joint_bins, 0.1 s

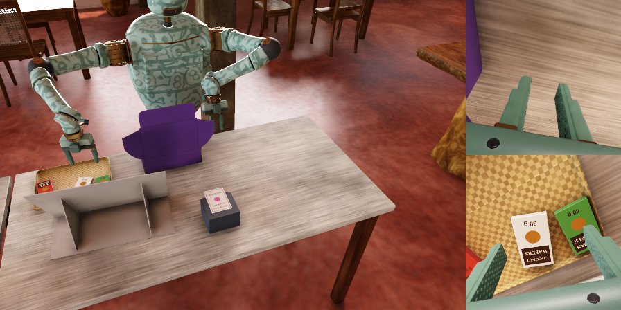R joints 118 78 -123 101 117 -87 62, 439 -461 111, 1 3 -100, 26 97 3, 85. L joints 111 29 -123 136 80 -84 138, 391 118 101, 36 -1 -93, 1 100 0, 28. Torso joints 287. Base. Camera 1642 -299 1020, -72 28 -63, 36 93 1

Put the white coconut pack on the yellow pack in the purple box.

127 127 128 126 128 128 128 198 128 128 128 128 128 128 128 65 128 128 128 128
